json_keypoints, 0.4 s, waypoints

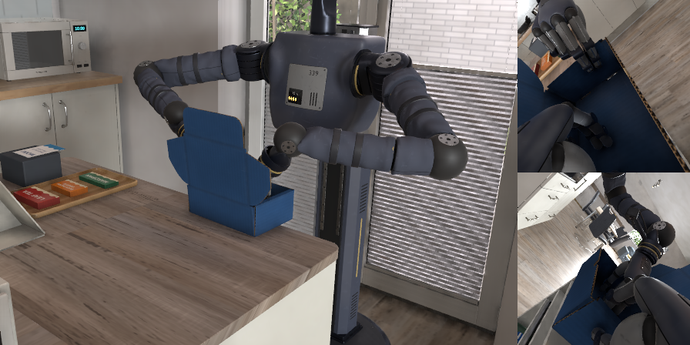R 409 -54 922, 24 36 -90, -5 93 36, 3, tips 17 40 121, 24 58 125, 8 59 125, -10 42 57, -22 41 52. L 449 91 887, 6 2 -100, -10 100 2, 30, tips 15 -23 124, 22 -66 124, 6 -71 125, -10 -40 65, -22 -39 59. Base. Camera 1328 833 1379, -73 -60 -32, -64 77 2
{"right": {"points": [380.3, -97.3, 1030.2, 409.5, -64.3, 918.0, 408.3, -42.9, 926.4], "thumb": [16.7, 40.2, 121.4], "index": [24.4, 57.7, 125.0], "middle": [7.5, 58.8, 124.5], "ring": [-9.9, 42.3, 57.0], "little": [-21.6, 41.4, 51.7]}, "left": {"points": [441.1, 88.0, 1006.7, 446.1, 116.0, 887.4, 451.1, 65.8, 886.5], "thumb": [15.1, -22.8, 124.2], "index": [21.9, -65.7, 123.9], "middle": [5.8, -70.9, 124.8], "ring": [-10.0, -40.4, 65.2], "little": [-21.6, -39.3, 59.0]}, "base": [0.0, 0.0, 0.000]}

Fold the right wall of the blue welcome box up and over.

{"right": {"points": [382.9, -94.8, 1029.9, 411.9, -60.0, 918.3, 410.8, -41.2, 925.7], "thumb": [20.0, 66.2, 108.4], "index": [20.7, 41.7, 117.9], "middle": [5.1, 43.8, 115.4], "ring": [-9.9, 43.3, 56.2], "little": [-20.8, 41.4, 52.4]}, "left": {"points": [439.4, 95.6, 1007.6, 442.7, 125.5, 888.6, 447.5, 74.0, 887.1], "thumb": [14.9, -23.5, 124.6], "index": [23.2, -70.3, 125.7], "middle": [5.8, -71.2, 124.9], "ring": [-10.1, -40.4, 64.8], "little": [-21.4, -39.3, 59.1]}}
